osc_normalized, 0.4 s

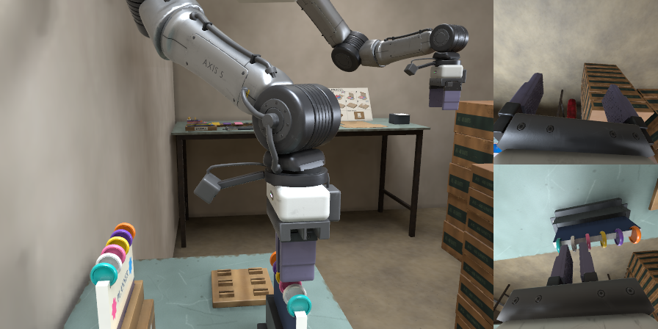R 65 -665 167, 1 0 -100, -19 98 0, 14. L 485 83 302, 0 0 -100, 0 100 0, 94. Base. Camera 50 -1130 387, -8 97 -21, 100 9 -1

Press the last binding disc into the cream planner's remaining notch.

[0.009, -0.007, -0.140, 0.000, 0.000, 0.000, 0.70, 0.000, 0.000, 0.000, 0.000, 0.000, 0.000, -1.00, 0.000, 0.000, 0.000]
